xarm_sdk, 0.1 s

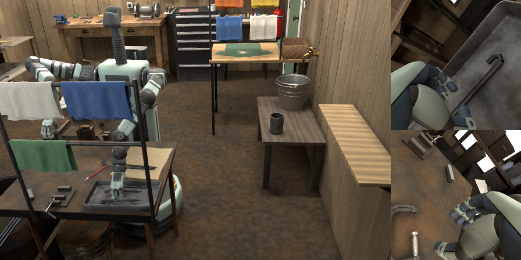R 426 -263 885, -1 0 -100, 100 -1 -1, 39, tips 12 13 104, 18 65 105, 3 65 105, -11 65 102. L 675 208 746, -2 0 -100, -98 -20 2, 15, tips 14 -19 90, 14 -57 91, 5 -36 63, -8 -34 56. Base. Camera 1741 892 1724, -85 -24 -47, -25 97 -4
right.set_servo_cartesian([425.9, -263.1, 884.8, -179.5, -0.1, 89.7])
right.set_gripper_position(416)
right.move_thumb(12.0, 13.3, 104.3)
right.move_index(17.9, 65.4, 105.0)
right.move_middle(2.8, 65.3, 105.2)
right.move_ring(-11.0, 65.5, 101.9)
left.set_servo_cartesian([674.9, 208.3, 745.8, 179.0, 0.5, -78.4])
left.set_gripper_position(162)
left.move_thumb(13.6, -18.7, 90.4)
left.move_index(14.3, -56.8, 91.4)
left.move_middle(5.2, -36.4, 62.6)
left.move_ring(-8.4, -33.9, 55.6)
base.move(0.0, 0.0, 0.0)

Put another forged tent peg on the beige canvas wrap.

right.set_servo_cartesian([426.1, -263.2, 884.7, -179.5, -0.1, 89.7])
right.set_gripper_position(418)
right.move_thumb(12.1, 13.1, 104.3)
right.move_index(17.9, 64.8, 105.0)
right.move_middle(2.9, 65.1, 104.5)
right.move_ring(-10.9, 65.7, 101.9)
left.set_servo_cartesian([677.5, 208.4, 741.9, 179.3, 0.4, -78.2])
left.set_gripper_position(115)
left.move_thumb(14.6, -21.7, 90.4)
left.move_index(15.1, -53.1, 91.3)
left.move_middle(5.4, -36.5, 63.1)
left.move_ring(-9.1, -33.9, 55.7)
base.move(-0.1, 0.1, 0.0)
